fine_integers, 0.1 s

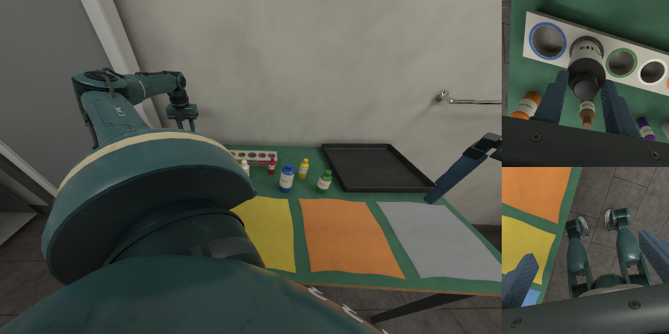R 352 15 349, 0 0 -100, 0 -100 0, 110. L 155 775 149, -1 1 -100, 87 -49 -2, 36. Base. Head 60 41. Camera 71 73 520, 37 65 -66, 87 -50 0
35223,1509,34899,-31412,13,2,11000,15481,77540,14882,-26996,-15764,84,3645,0,0,0,10519,7196

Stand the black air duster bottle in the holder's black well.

35239,1520,34925,-31410,14,0,11000,15470,77534,14889,-26990,-15762,82,3736,6,-12,1,10498,7197
